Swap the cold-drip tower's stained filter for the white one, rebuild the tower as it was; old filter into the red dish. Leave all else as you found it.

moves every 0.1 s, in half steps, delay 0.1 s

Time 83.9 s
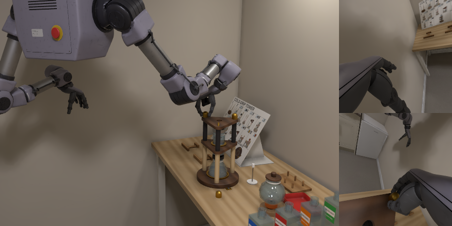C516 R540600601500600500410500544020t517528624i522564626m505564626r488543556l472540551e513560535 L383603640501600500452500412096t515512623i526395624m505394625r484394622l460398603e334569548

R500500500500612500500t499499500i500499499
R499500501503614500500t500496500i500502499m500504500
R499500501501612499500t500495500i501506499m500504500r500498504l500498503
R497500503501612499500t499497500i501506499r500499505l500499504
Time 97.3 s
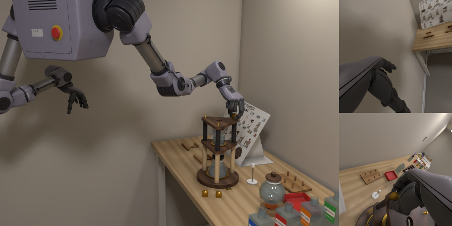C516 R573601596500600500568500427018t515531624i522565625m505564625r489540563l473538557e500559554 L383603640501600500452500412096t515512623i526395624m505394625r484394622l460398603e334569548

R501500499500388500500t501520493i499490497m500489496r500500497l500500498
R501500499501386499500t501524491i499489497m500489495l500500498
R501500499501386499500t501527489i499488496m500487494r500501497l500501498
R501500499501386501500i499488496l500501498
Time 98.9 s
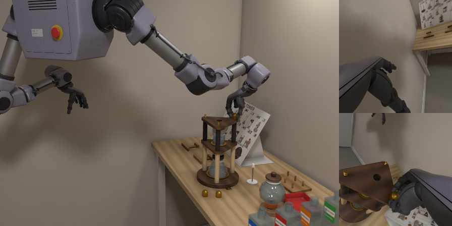C516 R573601595501600501430500571017t516532624i522565624m505563624r488543555l472540551e528547533 L383603640501600500452500412096t515512623i526395624m505394625r484394622l460398603e334569548

R497498500497462503500t501525490i499485496m500488495
hold
hold
hold
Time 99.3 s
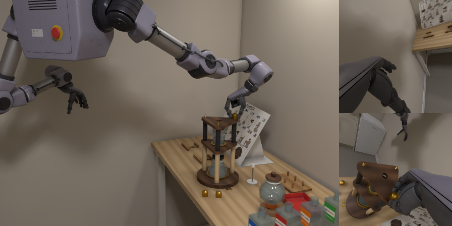C516 R573601595500600501410500544017t516532624i522565625m505563624r488543555l472540551e530537547 L383603640501600500452500412096t515512623i526395624m505394625r484394622l460398603e334569548

hold
Rt501521492i499489496m500490496
R499500499500508500500t500508498i500496499m500496499
R499500499499538499500t501500500i500501500m500501500
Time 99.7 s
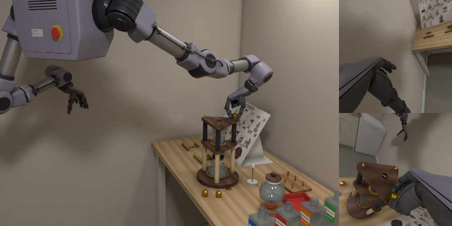C516 R573601595500600500410500545017t515531624i522564625m505563624r488543555l472540551e530537548 L383603640501600500452500412096t515512623i526395624m505394625r484394622l460398603e334569548

R500500497499568499500t501500500
R499500499501590499500t501500500i500501500
R497500500503604500500t500500499m500500499
R494500500503612500500t500498500i500502500m500502500
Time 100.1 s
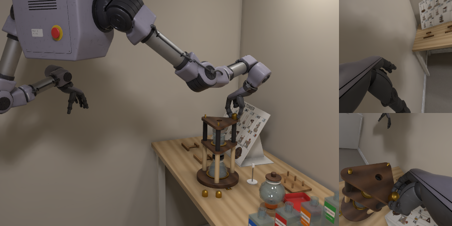C516 R573601595501600499436501577021t515529624i522567625m505565625r488543555l472540551e527548530 L383603640501600500452500412096t515512623i526395624m505394625r484394622l460398603e334569549

R496500502503612500500t500496500i500504500m500504500
R497500503503614500500i500503500
R499500504503614500500i500501500m500501500r500500501
R500500503501614499500i500499500r500498505l500498504
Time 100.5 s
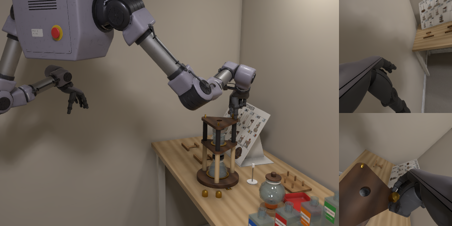C516 R572601595500600499509501600028t515526624i523570625m505568625r488543555l472540551e519558510 L383603640501600500452500412096t515512623i526395624m505394625r484394622l460398603e334569549

R502500504501614499500t500499500r500497506l501497505
R502500504500612497500m500501500r500498507l501498506
R501500501500612497500r500499505l500499504
R501500501500614497500r500500504l500500503
